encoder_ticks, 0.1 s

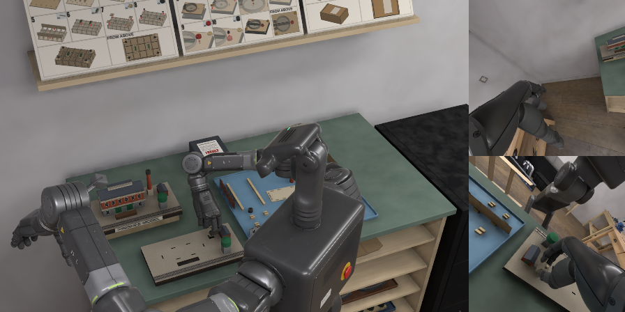R joints 62 37 -72 70 -78 102 61, 422 -227 56, 0 2 -100, -88 48 1, 14, tips 15 32 124, 24 61 125, 6 60 125, -10 42 57, -21 40 53. L joints 5 119 25 101 113 -76 22, 382 396 501, 0 0 -100, -100 0 0, 96, tips 15 12 123, 21 -106 124, 4 -106 125, -13 -107 122, -28 -104 102. Torso joints 394. Base. Camera -453 952 1454, 45 -66 -60, -82 -57 1
2754,2473,1233,2850,1162,3204,2740,14,15,32,124,24,61,125,6,60,125,-10,42,57,-21,40,53,2106,3404,2328,3199,3331,1186,2303,96,15,12,123,21,-106,124,4,-106,125,-13,-107,122,-28,-104,102,394,0,0,2048

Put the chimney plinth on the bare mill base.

2754,2468,1231,2848,1160,3205,2737,0,16,40,122,23,57,124,6,56,124,-10,41,57,-21,40,53,2106,3404,2328,3199,3331,1186,2303,96,15,12,123,21,-106,124,4,-106,125,-13,-107,122,-28,-104,102,394,0,0,2048
